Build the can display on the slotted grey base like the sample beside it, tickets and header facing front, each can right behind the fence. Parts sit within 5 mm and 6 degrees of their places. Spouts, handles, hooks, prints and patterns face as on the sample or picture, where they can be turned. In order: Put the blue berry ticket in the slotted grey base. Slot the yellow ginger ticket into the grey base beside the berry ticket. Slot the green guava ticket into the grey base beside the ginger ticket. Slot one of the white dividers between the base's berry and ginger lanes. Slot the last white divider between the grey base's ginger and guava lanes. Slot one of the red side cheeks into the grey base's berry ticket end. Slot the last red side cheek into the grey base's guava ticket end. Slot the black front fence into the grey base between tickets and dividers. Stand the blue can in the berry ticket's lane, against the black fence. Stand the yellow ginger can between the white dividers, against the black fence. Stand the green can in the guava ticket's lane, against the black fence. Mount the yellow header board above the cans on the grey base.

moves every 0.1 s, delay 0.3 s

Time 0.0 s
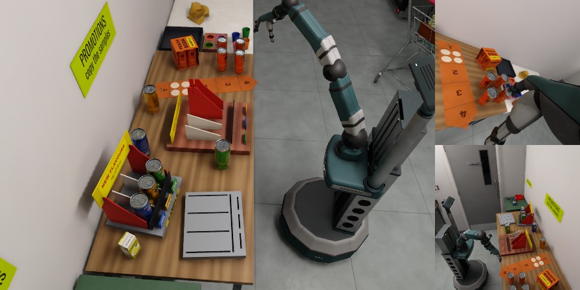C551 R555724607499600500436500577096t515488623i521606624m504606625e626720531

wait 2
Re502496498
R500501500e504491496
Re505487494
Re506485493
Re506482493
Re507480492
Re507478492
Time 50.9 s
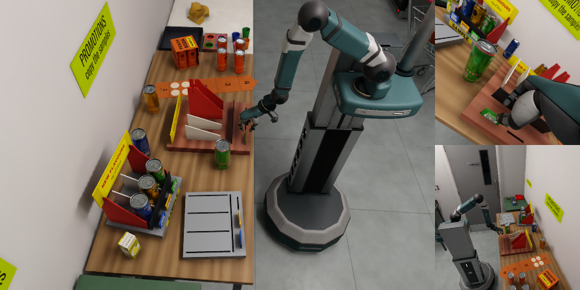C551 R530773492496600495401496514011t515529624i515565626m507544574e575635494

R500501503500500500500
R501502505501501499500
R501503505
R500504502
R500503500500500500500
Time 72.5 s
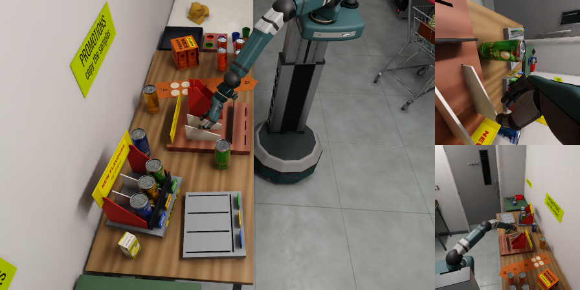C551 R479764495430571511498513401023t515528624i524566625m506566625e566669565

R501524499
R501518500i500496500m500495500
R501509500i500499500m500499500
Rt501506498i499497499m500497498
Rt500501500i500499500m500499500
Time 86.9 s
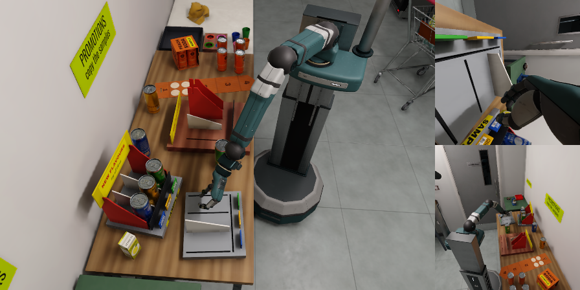C551 R485771400431572498509506401022t515528624i524566626m507565625e557664479

R501500500 B435498539
B434498540
B436498537
B441498536
B449498531
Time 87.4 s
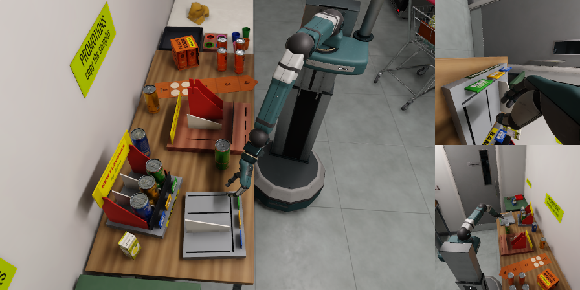C551 R512770413431572490519505402022t515528624i524566626m507565625e573664497

B459499524
B472499515
R498501499 B485500508
B491500500
B484500490
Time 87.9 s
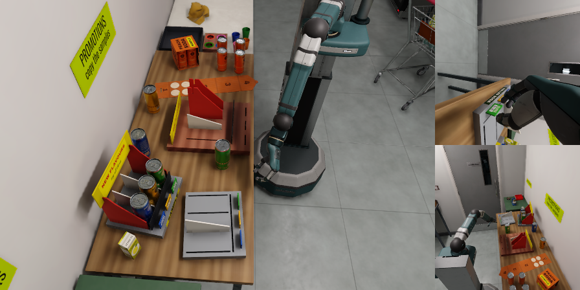C551 R539769429433572482531505405022t515528624i524566626m507565625e590664519

B469500480
B453501470
R499496505 B444502463
B440502461
R500501499 B443502464
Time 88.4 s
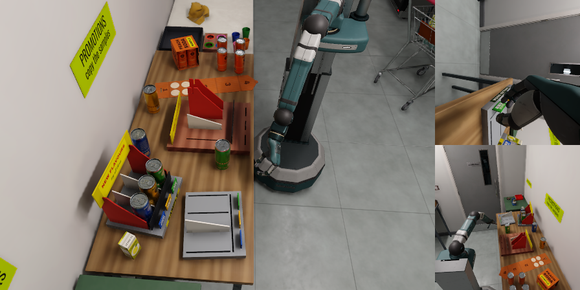C551 R538771438433572483530506405022t515528624i524566626m507565625e590664529

B451501469
B463501477
R500501498 B479500487
R500502497
hold
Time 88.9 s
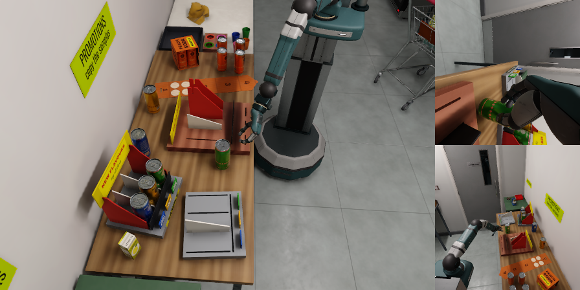C551 R523769481431572492517505402022t515528624i524566626m507565625e585664563

hold
hold
hold
hold
hold
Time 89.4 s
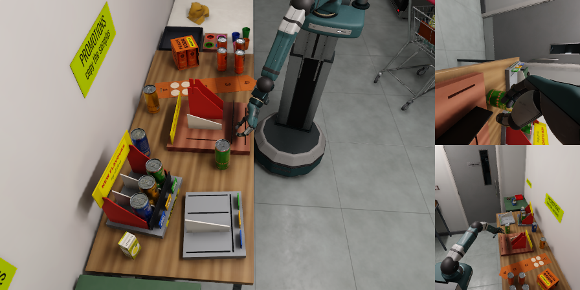C551 R520770488431572494515506401022t515528624i524566626m507565625e585664569

hold
hold
R494496504
R487493507501501501500
R477490513501503501500
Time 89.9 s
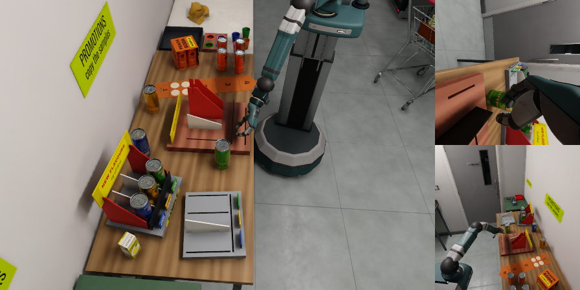C551 R521770488431572493515506401022t515528624i524566626m507565625e585664569

R468489518501504501500
R460489522502505502500
R455491526502505502500
R454493527502505502500
R455494527502505502500
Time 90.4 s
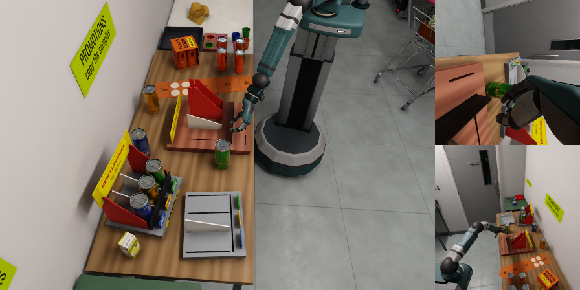C551 R512766493430571497512507401022t515528624i524566626m507565625e582662572

R458496524502505502500
R463500521502504501500
R472502516502503501500
R480504512501502501500
R489505507
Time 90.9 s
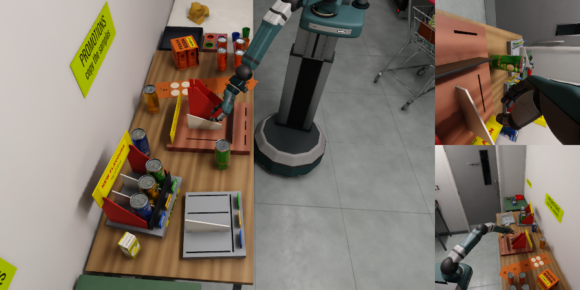C551 R488763507427568507501511401022t515528624i524566626m507565625e572666580

R495506503
R499505501
hold
hold
R500508500500500500500
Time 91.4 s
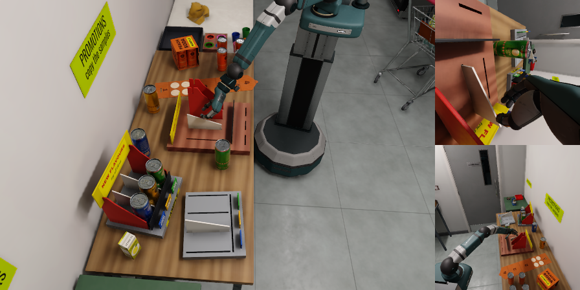C551 R481765512427568510499513401022t515528624i524566626m507565625e570670581

R499517499
R499525499
R500526500t500505500i500495500m500495500
R501523500t501505499i500497499m500498499
R501517500t500504500i500496500m500496500
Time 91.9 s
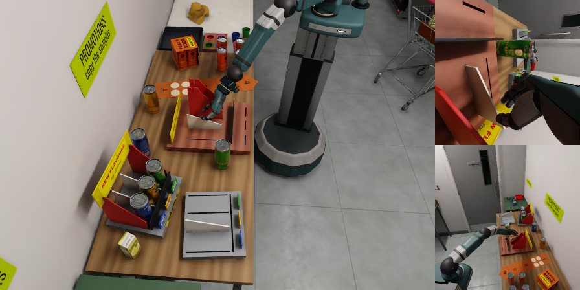C551 R481769512427568510499513401022t515528624i524566626m507565625e570674581

R500509500t500503499i500498499m500499499
R500503500t500501500i500498500m500498500
Rt500503499
Rt500502501i500497501m500496501
Ri500496500
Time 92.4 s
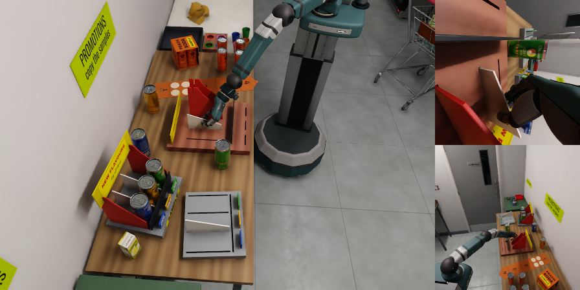C551 R480779512427568510498513401013t515533624i524561625m507562625e569683581

Rt500503501i500494500m500495500
Rt500505500i500494500m500494500
Rt500506500i500499500m500494500
Rt500502499i499497499m500499499
Rt500506498i499495498m500499498
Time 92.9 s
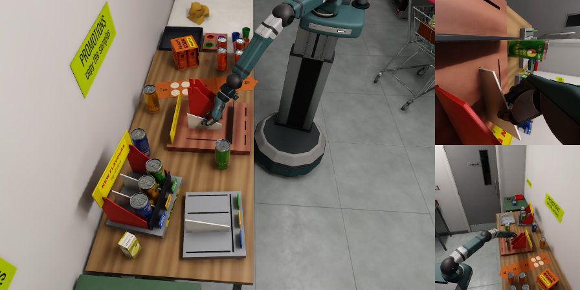C551 R480779511427568510499513401004t515537625i524556626m507555626e569683581

Rt501509496i499493497m499497497
Rt501511496i498492497m499496498
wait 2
R500495500t500509497i499494498m500497499
R500490500t500508497m500498499
R500485500
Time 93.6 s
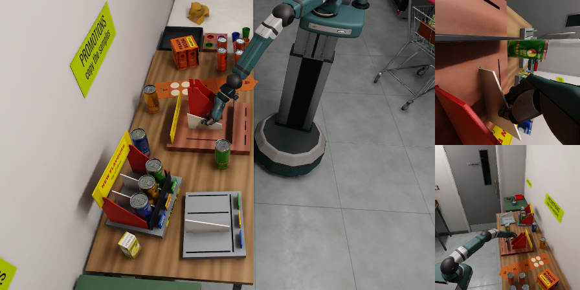C551 R480779511427568510498513401001t515539624i524556626m506553625e569683581

R500482500t500507498
R501477499
R502473498
R504464495499500499500i499496499
R506455492498501498500
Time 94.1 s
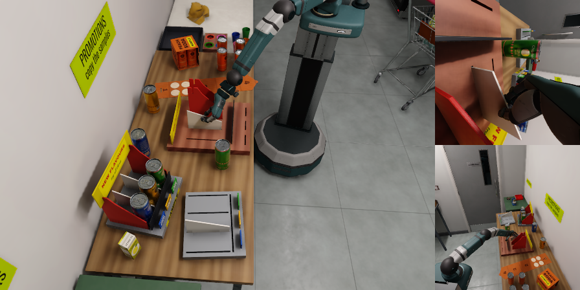C551 R480772511427567510499513401001t515538624i524555626m506554625e569678581

R508449489497501498500
R509448488497501498500
R509453488
R507461489498500499500
R505473492
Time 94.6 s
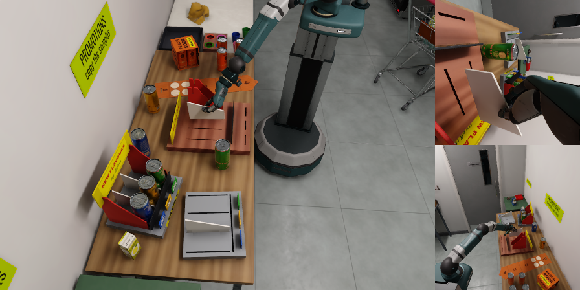C551 R483751507428569508498510400001t515539624i524555626m506554625e572662581

R504483494499500499500
R503492497
hold
R500500500
hold
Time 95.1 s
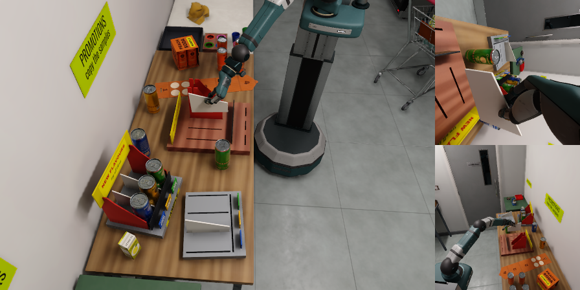C551 R487736503430571506498507400001t515539624i524555626m506554625e576651582

hold
B505500501
B514500502
B525500504
B535500508
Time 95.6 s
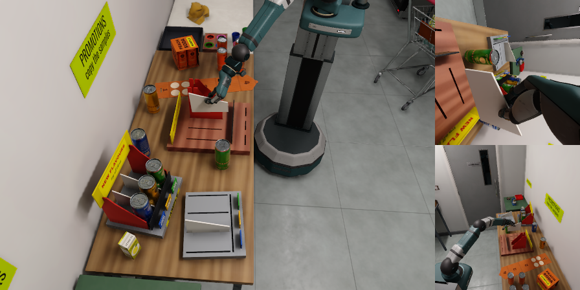C551 R487736503430571506498507400001t515539624i524555626m506554625e576651581

B544501511
B552501512
B559501510
B564501510
B569501511
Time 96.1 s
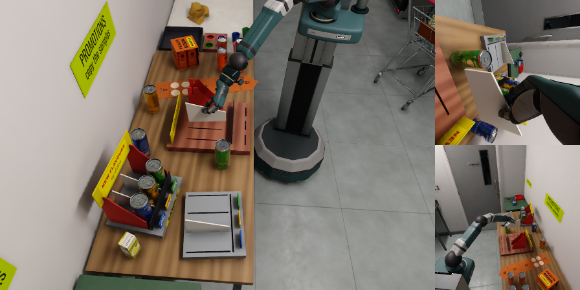C551 R484736485430571505500507400001t515539624i524555626m506554625e573651568

B572501511
B573501511
B572501511
B570501510
B566501509
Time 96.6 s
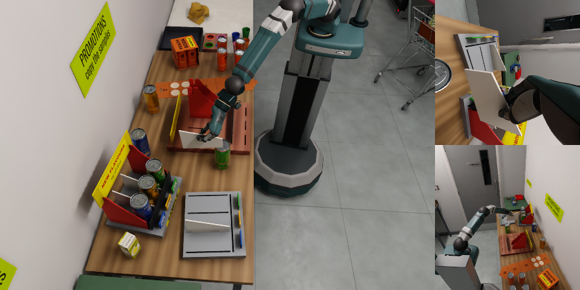C551 R480736442430571502504507400001t515539624i524555626m506554625e565651526

B560501509
B554501507
Rt502507498m500498499 B547501506
B538500504
B528500503
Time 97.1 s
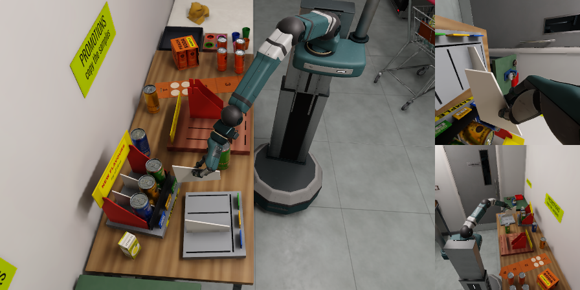C551 R477736407430571500507507401001t515539624i524555626m506554625e560651498

B517500502
B507500502
hold
hold
hold
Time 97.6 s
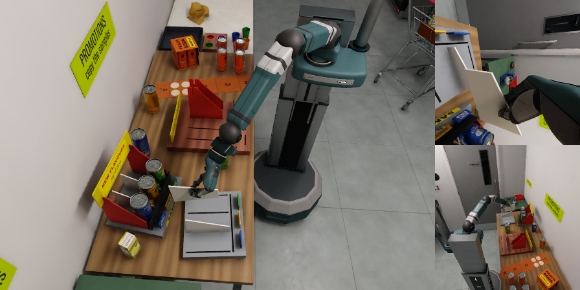C551 R476736390430571499509507401001t515539624i524555626m506555625e557651479

hold
R503505502
R506512506499501500500
R508523509498501499500
R509532509498502499500
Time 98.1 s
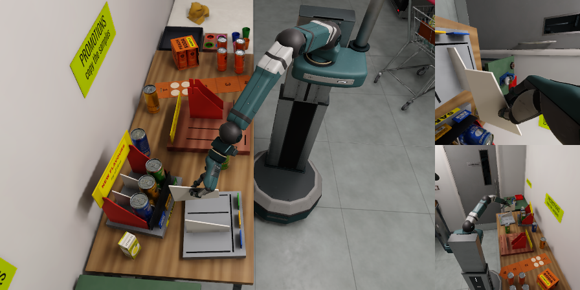C551 R477736391430571499509507401001t515539624i524555626m506555625e557651479

R510540510498502499500
R511543510497502499500
R510540510497502499500
R508534508498501499500
R505525504499501499500
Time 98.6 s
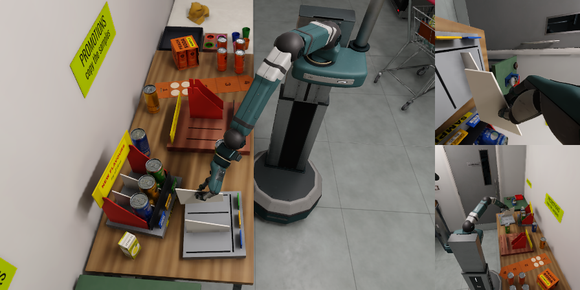C551 R481751395431572498506503400001t515539624i524555626m506555625e557654478

R503519502
R501512499
R501508498
hold
hold
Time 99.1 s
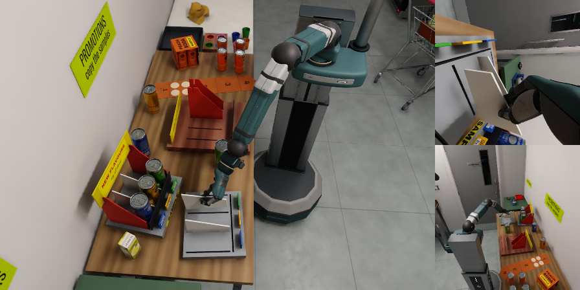C551 R484766398432573497504501400001t515539624i524555626m506555625e555662476

hold
hold
hold
hold
hold
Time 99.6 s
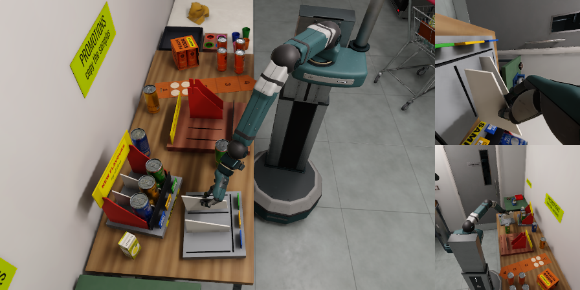C551 R484767397432573497505500400001t515539624i524555626m506555625e555664476

R503504500
R505508501
R505509500500499500500
R502507498
R500506496
R500506496
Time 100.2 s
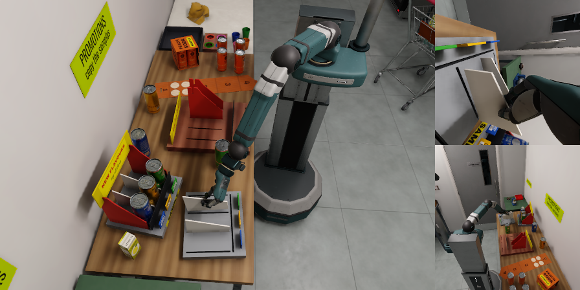C551 R485769397432573497505500400001t515539624i524555626m506555625e555665475

R499506498
R497506500
R497506501
R499508501
R501508501
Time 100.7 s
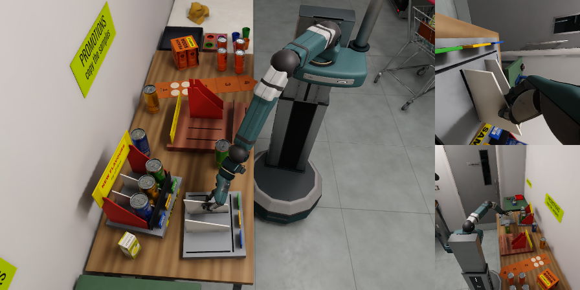C551 R485773396432573497506501400001t515539624i524555626m506555625e555669474

R502507500
R502504500
hold
Rt501506498i499495498m500498500
hold
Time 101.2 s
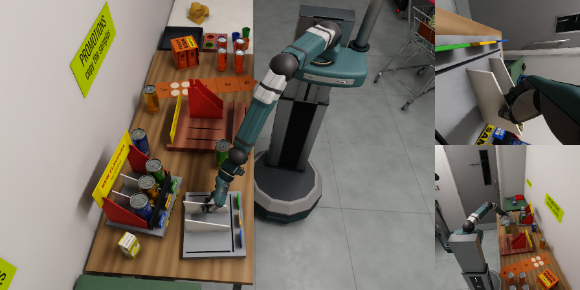C551 R485776396432573497505500400001t515539624i524555626m506555625e555671474

hold
R502503501
R505505502
R504505502
Rt501505499i499496499
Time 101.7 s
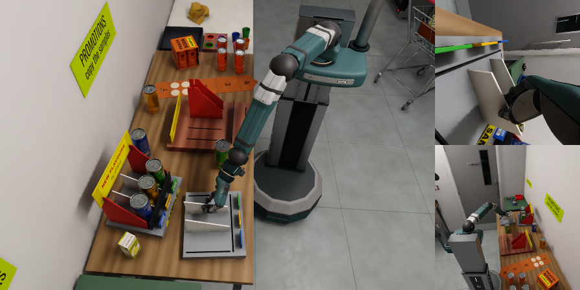C551 R485777396432573497505500400001t515538624i524554626m507555626e555672474

R500500500t500502500i500499500m500499500
R500499500t500499500i500501500m500501500
R501499500t500497500i500503500m500504500
R501498500t500495500i500505500m500506500
R500495500t500493500i500507500m500508500
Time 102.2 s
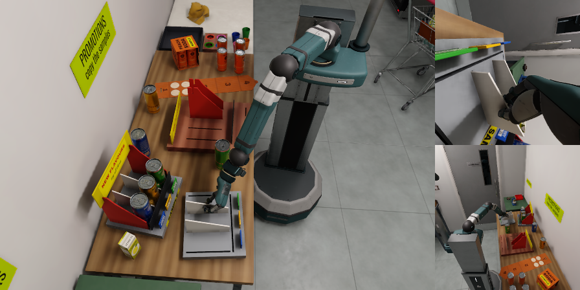C551 R486778397432573496506500400002t515538625i525555626m507555626e555672474

R500491500t500496500m500505500
R500484500
R499477500t500496500i499504500m500504500
R493473501500500501500i499504500m500504500
R486471502500501502500t500496500
